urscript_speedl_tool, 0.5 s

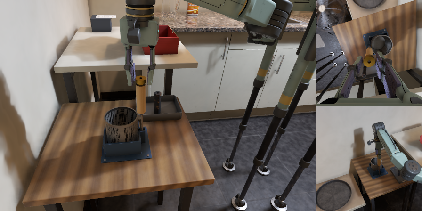R -39 241 498, 0 100 0, -99 0 11, 36. Base. Camera 479, 2 55 83, 100 -3 0

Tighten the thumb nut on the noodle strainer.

speedl(in_tool([0.000, 0.000, 0.000, 0.00, 0.00, -2.16]), a=5)
rq_move(177)
set_base([0.000, 0.000, 0.000])
